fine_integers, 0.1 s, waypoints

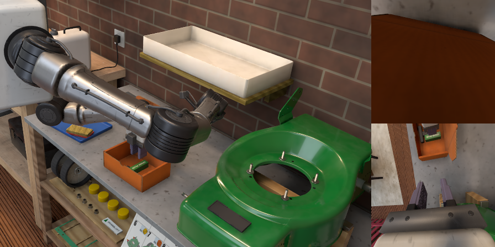R 462 -280 269, -13 48 -86, 96 26 0, 32. L 413 -54 85, 0 0 -100, 26 -96 0, 30. Base. Camera -203 -1199 960, 51 71 -49, 83 -55 8
46185,-28034,26850,-16312,-21357,-4378,3228,41261,-5437,8490,31106,4157,-42,2962,0,0,0

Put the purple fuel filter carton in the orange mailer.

46170,-27979,26747,-16385,-21337,-4338,3228,39265,1057,11297,31370,1276,-53,5480,28,27,-6
